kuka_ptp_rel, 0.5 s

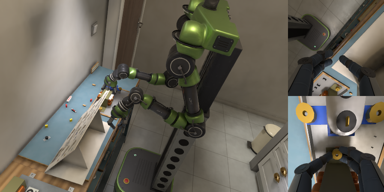R joints -24 -7 108 -14 -63 -159, 460 -76 51, 0 0 -100, -100 -9 0, 12, tips 0 -15 142, 12 15 145, -12 13 146. L joints 1 -35 144 -21 -75 -147, 290 263 140, 0 -1 -100, 82 57 0, 14, tips 0 16 145, 12 -15 146, -12 -15 147. Torso joints 738. Base. Camera 132 1035 1021, 6 -78 -62, -95 -24 21

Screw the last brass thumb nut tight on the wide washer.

R: PTP_REL {A1 -2.32, A2 1.34, A3 -1.32, A4 -9.48, A5 -5.17, A6 15.83}
R: GRIP(0.0)
R: SET_thumb({thumb_x 0.0, thumb_y -8.2, thumb_z 8.6})
R: SET_index({index_x 0.0, index_y 6.0, index_z 4.8})
R: SET_middle({middle_x 0.0, middle_y 5.7, middle_z 4.0})
L: GRIP(14.4)
